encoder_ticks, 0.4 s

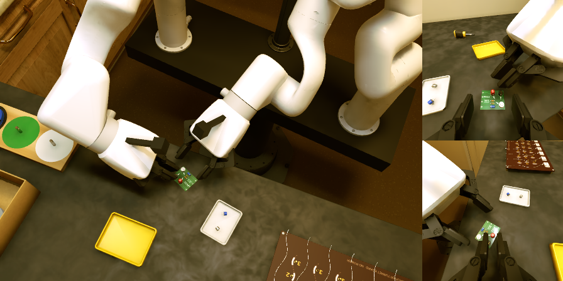R joints 45 23 -37 102 64 78 -119, 554 -40 961, -17 72 -67, 97 23 0, 14. L joints -63 -26 110 145 27 -26 13, 504 3 951, 83 -25 -50, -29 -96 0, 62. Camera 777 177 1712, -40 -19 -90, -47 88 2
2557,2313,1630,3206,2777,2933,692,14,1326,1750,3295,3702,2350,1748,2200,62

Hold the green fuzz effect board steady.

2559,2315,1632,3206,2779,2929,692,14,1295,1746,3318,3696,2335,1741,2212,62
